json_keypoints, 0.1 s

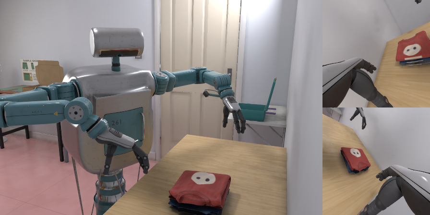R 474 -215 208, 6 6 -100, 65 76 8, 96, tips 15 -12 123, 21 104 125, 4 106 125. L 444 363 207, 8 -3 -100, -93 35 -9, 96, tips 15 12 123, 22 -106 124, 4 -106 125. Base. Camera 1113 -629 580, -73 64 -24, 66 75 0
{"right": {"points": [466.9, -222.2, 327.7, 436.4, -258.9, 203.2, 511.5, -171.1, 212.9], "thumb": [15.2, -12.4, 123.0], "index": [21.2, 104.4, 124.7], "middle": [3.8, 106.1, 125.4]}, "left": {"points": [434.3, 366.6, 326.5, 390.2, 383.0, 201.8, 498.3, 342.2, 212.2], "thumb": [15.2, 11.9, 123.1], "index": [21.6, -105.7, 124.2], "middle": [4.3, -106.1, 125.1]}, "base": [0.0, 0.0, 0.000]}

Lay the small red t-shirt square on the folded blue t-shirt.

{"done": true}
